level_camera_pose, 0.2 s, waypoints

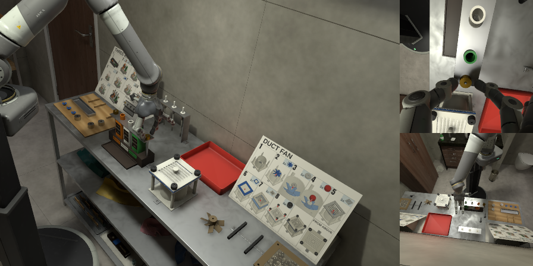R -124 804 1105, 0 100 0, 63 0 77, 31, tips 0 -29 176, 30 124 157, 0 26 178, -30 125 157. Base. Camera 978, 7 57 82, 99 -13 0
R469701526500600500563500577031t500500500i500500500m500500500r500500500 B500500500

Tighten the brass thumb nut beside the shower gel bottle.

R469702526500600499539501592031
